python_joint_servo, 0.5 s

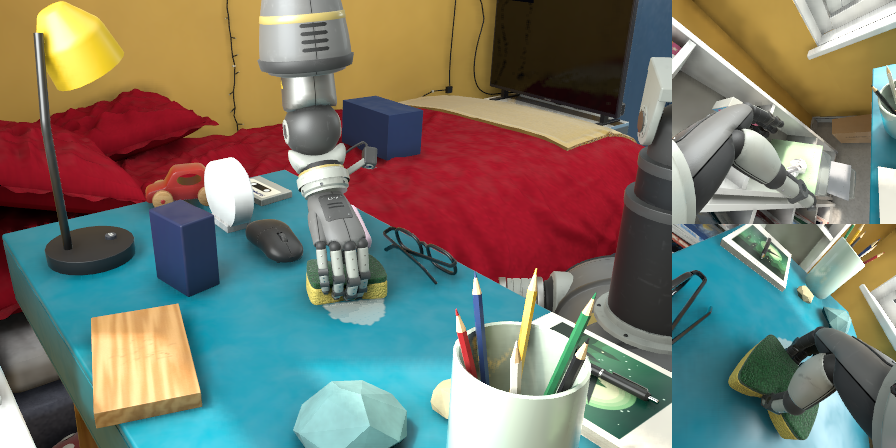R joints -26 109 -42 108 78 31 -4, 314 -459 16, 0 0 -100, 87 50 0, 37, tips 14 12 104, 18 62 105, 4 61 105, -10 58 102, -24 58 92. L joints 92 11 -69 103 42 -105 76, 593 -72 304, 0 0 -100, -100 0 0, 81, tips 13 10 103, 18 -89 104, 3 -90 105, -11 -90 102, -24 -88 86. Torso joints 215. Camera 1091 -329 449, -90 -17 -41, -18 98 -1
right.servo_j([-0.449, 1.908, -0.725, 1.885, 1.356, 0.542, -0.065])
right.gripper.move(0.037)
right.move_thumb(0.014, 0.012, 0.104)
right.move_index(0.018, 0.062, 0.105)
right.move_middle(0.004, 0.061, 0.105)
right.move_ring(-0.010, 0.058, 0.102)
right.move_little(-0.024, 0.058, 0.092)
left.servo_j([1.609, 0.187, -1.208, 1.794, 0.730, -1.832, 1.324])
left.gripper.move(0.081)
left.move_thumb(0.013, 0.010, 0.103)
left.move_index(0.018, -0.089, 0.104)
left.move_middle(0.003, -0.090, 0.105)
left.move_ring(-0.011, -0.090, 0.102)
left.move_little(-0.024, -0.088, 0.086)
torso.move(0.215)

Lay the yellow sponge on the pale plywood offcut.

right.servo_j([-0.499, 1.836, -0.443, 1.902, 1.433, 0.292, -0.121])
right.gripper.move(0.026)
right.move_thumb(0.013, 0.018, 0.104)
right.move_index(0.018, 0.059, 0.105)
right.move_middle(0.003, 0.059, 0.105)
right.move_ring(-0.010, 0.056, 0.102)
right.move_little(-0.023, 0.057, 0.092)
left.servo_j([1.603, 0.187, -1.211, 1.789, 0.728, -1.825, 1.322])
torso.move(0.217)
